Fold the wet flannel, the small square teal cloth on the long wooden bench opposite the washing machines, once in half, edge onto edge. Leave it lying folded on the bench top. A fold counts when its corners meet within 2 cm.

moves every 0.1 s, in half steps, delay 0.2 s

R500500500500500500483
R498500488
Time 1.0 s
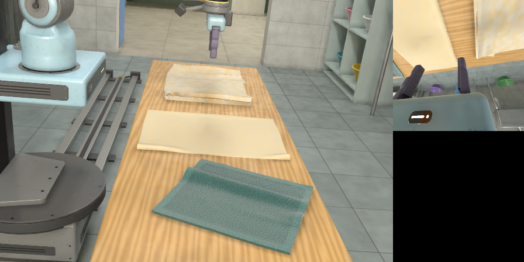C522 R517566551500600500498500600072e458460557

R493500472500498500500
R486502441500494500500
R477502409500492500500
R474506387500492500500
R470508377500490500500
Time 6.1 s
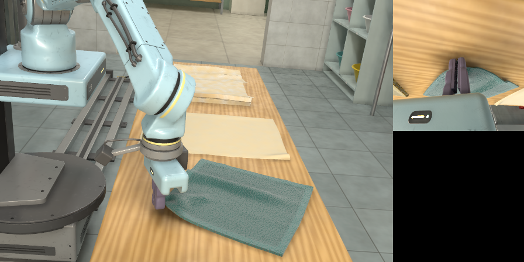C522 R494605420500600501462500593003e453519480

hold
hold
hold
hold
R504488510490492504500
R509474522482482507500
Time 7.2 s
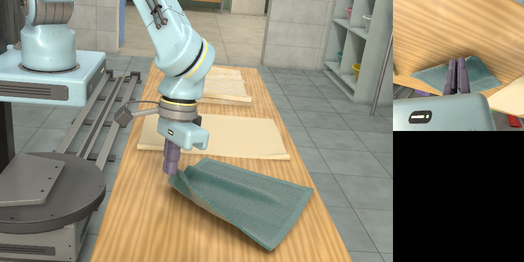C522 R499593430493598482446511583003e459499494

R524496563469468529500
R522506563471470531500
R522514561471472531500
R520526557473472533500
R518532551475474535500
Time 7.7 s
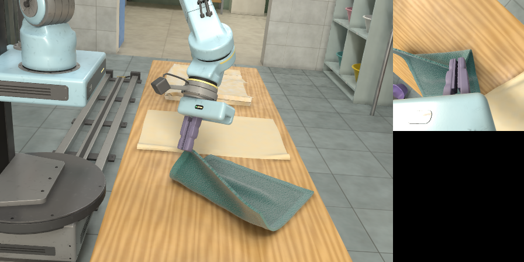C522 R504591447479585451421514559002e477492519

R515536541479480529500
R511536530485488520500
R505530516494494510500
R504522510498498504500
hold
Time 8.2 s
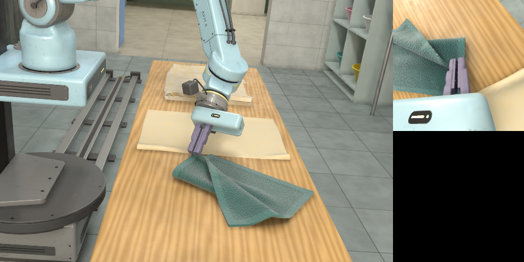C522 R509599459471566430408502540002e495505541

hold
R500500500
hold
hold
R506496506
R510494514
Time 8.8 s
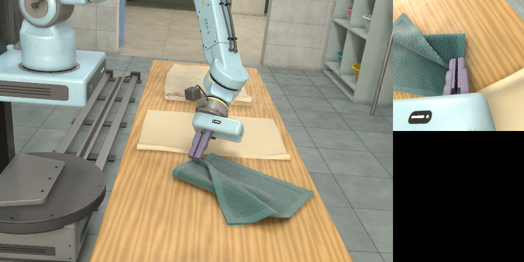C522 R509602460471564429408501539002e496508543

R513498518
R509504516500500500522
R500506512
R486502510500500500540
R482498507500500500539
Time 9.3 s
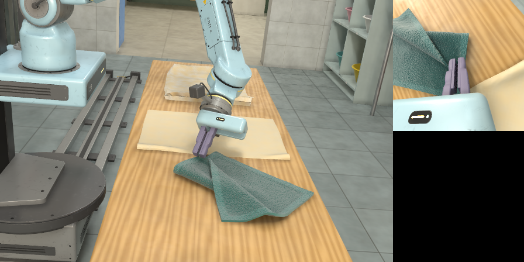C522 R511601464471564429408501539007e497507545

R484492507500500500504
R492484508
R504474506500502498500
R514462496501514482500
R519454485501526466500
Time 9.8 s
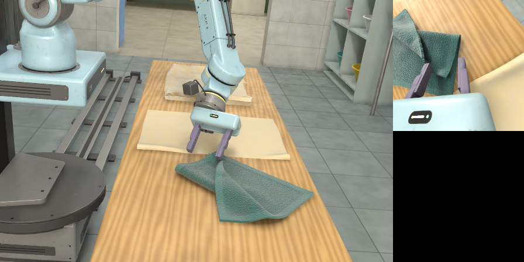C522 R508600466471564429408501539049e496505547

R519454473502538452500
R521460463502546446500
R520468455502550444500
R520472453504552444500
R518476451506554448500
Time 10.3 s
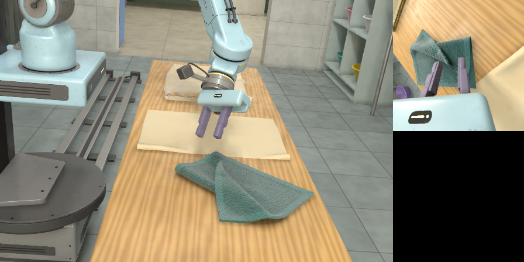C522 R513589461476574437427528562033e489495540

R516480447508554450500
R518486445510558450500
R516488445510558452500
R516494445511560456500
R516496443513560458500
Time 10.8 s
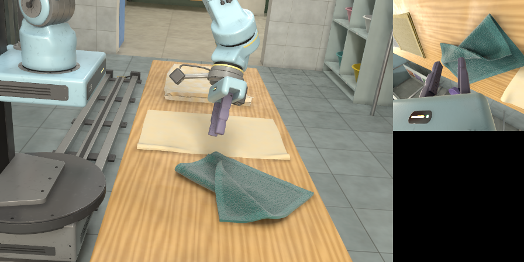C522 R518583447487587452487547587033e481493524

R516504443515562460500
R514508444517562463500
R514516446519564465500
R512522448519566469500
R511532456521564471500
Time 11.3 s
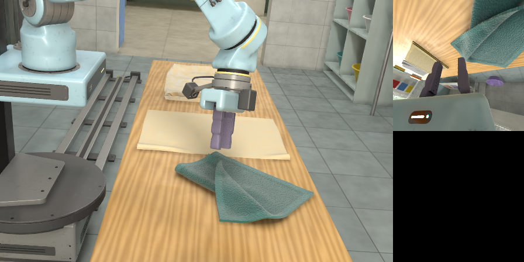C522 R522583432498595468554528580033e476503507

R509540464521560475500
R505538476517552479500
R502536488513542482500
R502524496508526488500
R500516498504512494500
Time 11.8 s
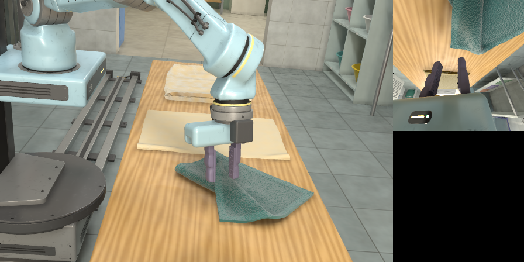C522 R524591421509598484593497538033e473522493

R500506500502504498500
R500502500
hold
hold
R504518512506510500500
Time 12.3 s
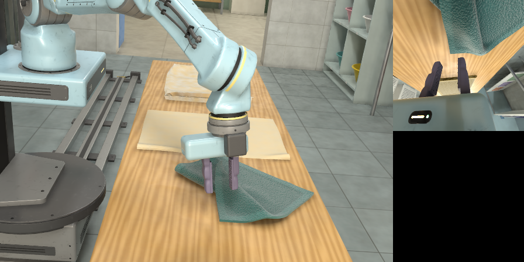C522 R525595420513598487596491525033e472526491

R507536522512518502500
R507548520512518502500
R504546510508516502500
R502536504
R500524500502502500500
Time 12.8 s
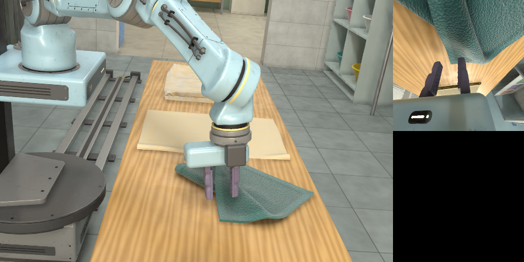C522 R526601424511599492598491515033e473531491

hold
hold
hold
R500502500500500500492
hold
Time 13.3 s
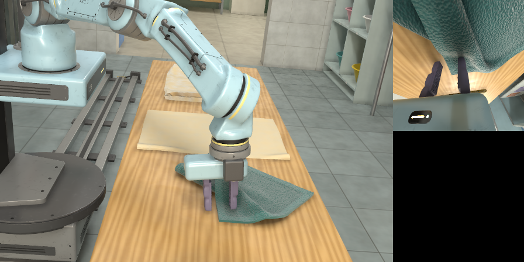C522 R526607424510599494599491511033e473536490

hold
hold
R500502500500500500492
hold
hold
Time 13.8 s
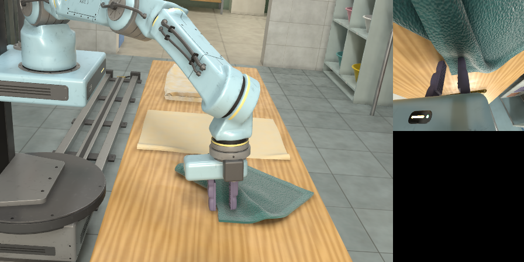C522 R526607424510599494599491511023e473536490

hold
R500502500500500500493
hold
hold
hold
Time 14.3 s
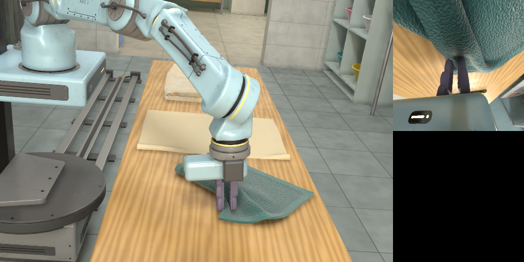C522 R526607424510599494599491511009e473536490

R502500500500500500491
R504500500
R504498500
R504494500
R502488502
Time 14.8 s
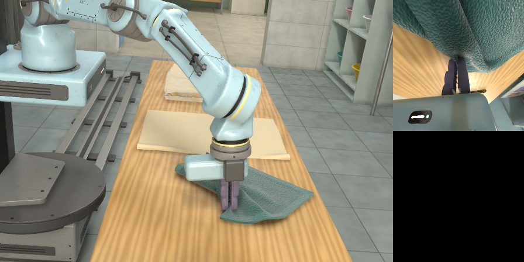C522 R526607424510599494599491510004e473537490

R502480504
R508470506
R518466511
R518474511
R510486506
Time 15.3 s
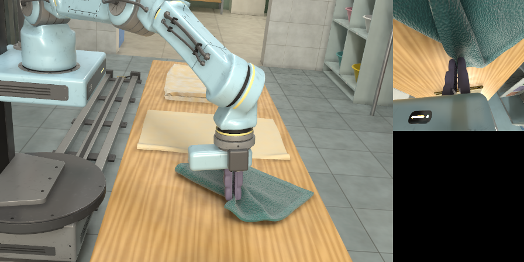C522 R528601425510599494599491511004e474534491

hold
hold
R508488506492490504500
R516474511482480507500
R527462519474472511500
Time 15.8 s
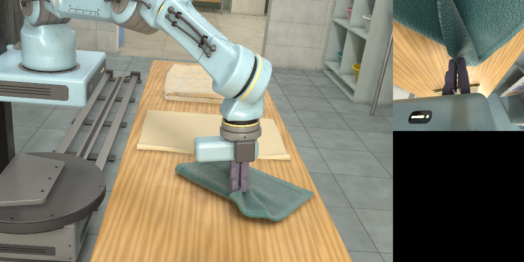C522 R529599426510599493599491511004e474533492

R535464523469466515500
R545468530465462519500
R547478530467464521500
R549488534467464523500
R551500534469464525500
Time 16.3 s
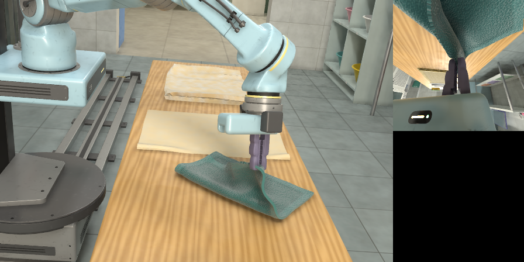C522 R539590432502595469591511540003e483522505

R551512534469466527500
R547522532469468529500
R541532527471470531500
R537542523473470531500
R527546519477476525500
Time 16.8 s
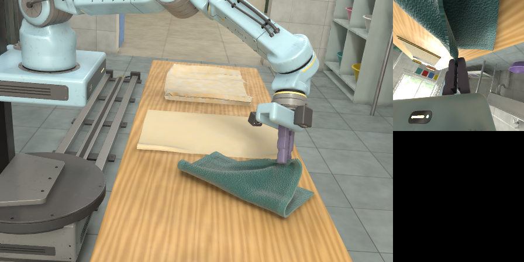C522 R552592441494582443568545558003e494527520

R518538513483484519500
R510530506
R506520502
R502508500500500500500
hold
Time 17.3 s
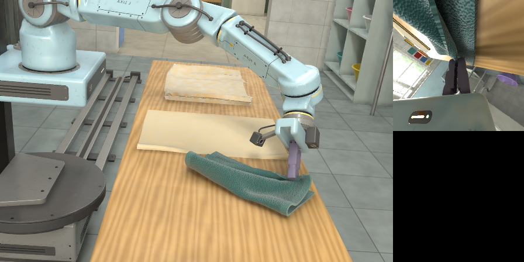C522 R557602445490571430549564559003e499542526

hold
hold
R502500502500500500513
R504500504500500500523
R504500506
R502496508500500500521
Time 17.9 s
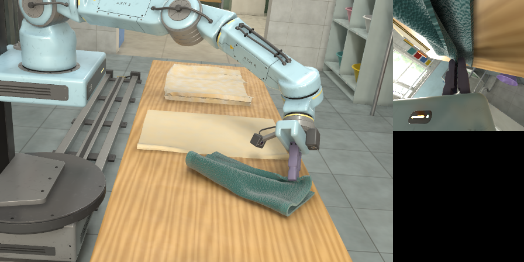C522 R558603445490571431549564559008e499544526

R504490514
R505484520
R501476522
R495466520500504498500
R483456523509520480500
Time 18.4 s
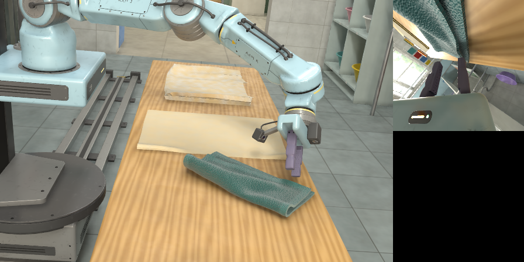C522 R559600449490571431549564559032e500541529

R469452527519540461500
R453450528524552453500
R443460526526558455500
R437470524527560459500
R433478522527562461500
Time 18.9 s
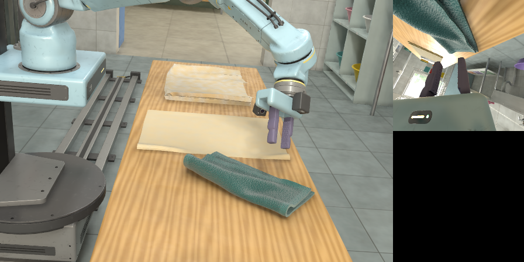C522 R551589456493582444580539546032e499520535

R429484520527566465500
R427490518529568469500
R425498516531568473500
R426506514531568477500
R434522510529568481500
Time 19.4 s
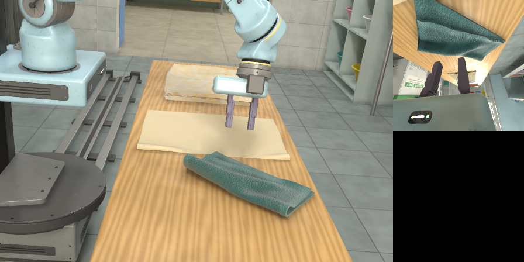C522 R532584462497595470600501493032e489499534

R440532506529566485500
R456536501526556491500
R472536497520544495500
R486530498510524496500
R492518498
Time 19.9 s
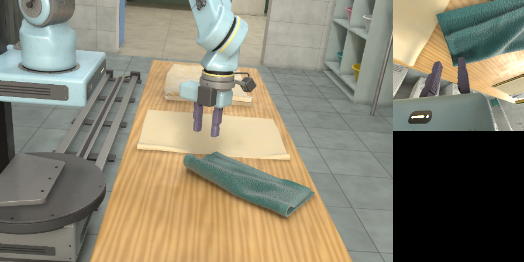C522 R517591464501600496578497438032e483494525

R498508498
hold
R500500500
hold
R502502500502498500500
R510518504502488502500
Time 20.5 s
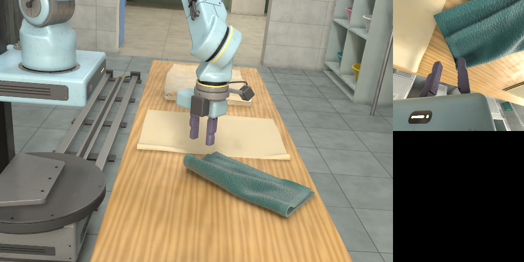C522 R516594463502600498574498433032e483496522

R518534507500478502500
R516542505500478500500
R508542502500482500500
R502534502500490500500
R502520500
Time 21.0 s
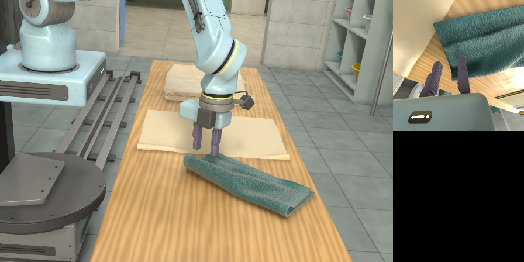C522 R518601464501600499583499444032e484501521

R500510500
R500504500
hold
R500500500500500500492
R500500500
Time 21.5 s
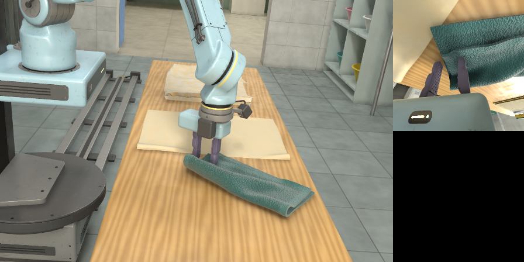C522 R519605464501600499584499446032e485504519

hold
hold
R500500500500500500492
hold
hold
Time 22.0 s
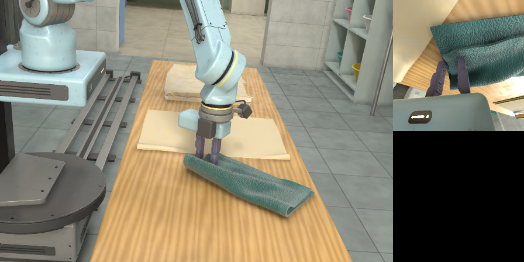C522 R519605464501600499584499446022e485504519

hold
R500500500500500500493
hold
hold
hold
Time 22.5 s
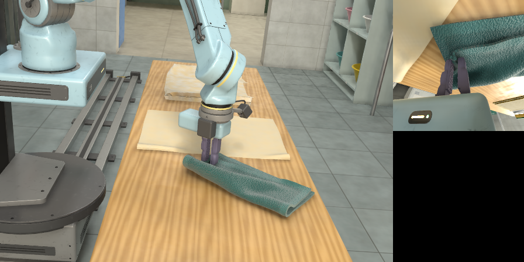C522 R519605464501600499584499446009e485504519

R500500500500500500491
R502500498
R504498496
R502496498
R500492500
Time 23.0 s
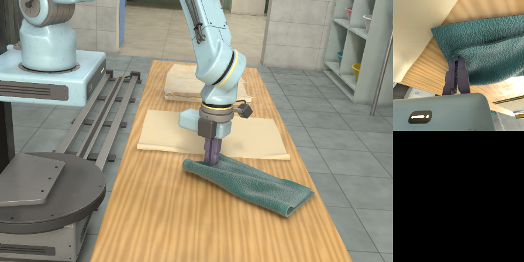C522 R519605464501600499584499446003e485504519

R498488502
R496484502
R498478502
R500476502
R500486502
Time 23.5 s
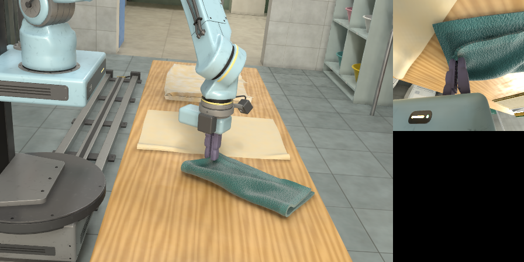C522 R519602464501600499584499446003e484502520

hold
hold
hold
R510496514500504500500
R517494531500508502500
R521506539500510502500
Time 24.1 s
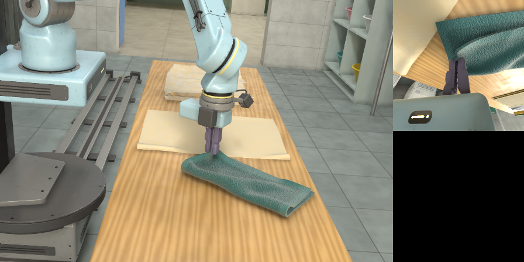C522 R519600464501600499584499446003e484500521

R519520535502510502500
R511524520
R506522508500504500513
R500512502500502500500
hold
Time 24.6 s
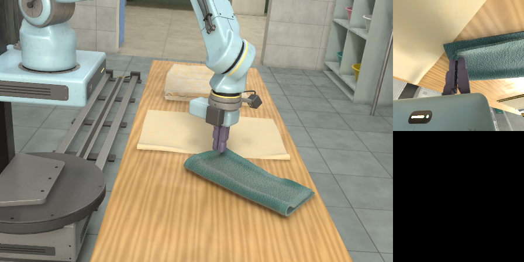C522 R523602472500600500580500440003e488501526

R500500500
R500500500500500500520
R500498500
R500492500500500500533
R502478498
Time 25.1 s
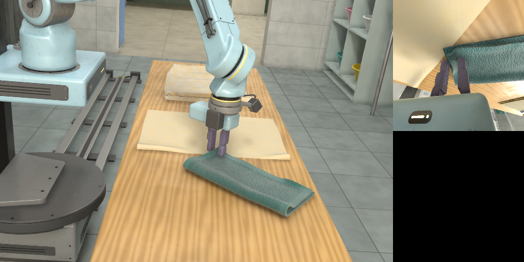C522 R523604472500600500580500440022e488502526

R504460498
R512438498
R520424497
R532420493
R542428493
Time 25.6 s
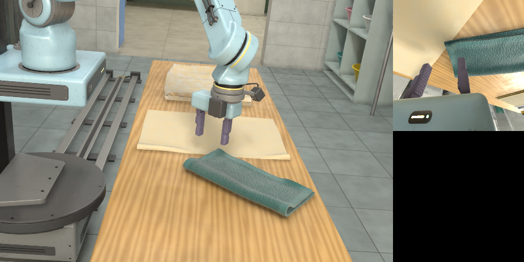C522 R524595472500600500580500440055e486498528

R552436492
R554446490
R544466491
R530480495
R516492497
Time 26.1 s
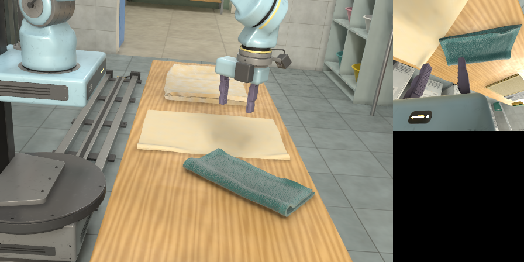C522 R536576470500600500580500439055e486498528

hold
hold
hold
hold
hold
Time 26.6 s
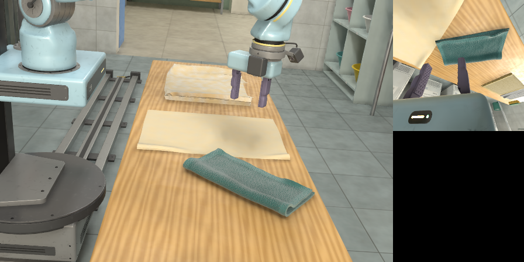C522 R540574469500600500580500440055e487500527

hold
hold
hold
hold
hold
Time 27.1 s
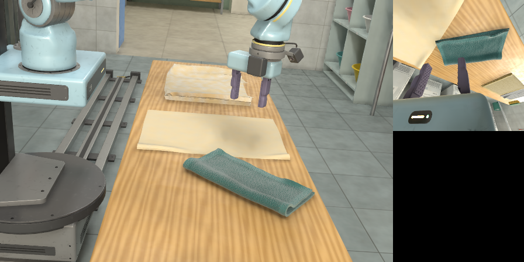C522 R540574469500600500580500440055e487500527

done
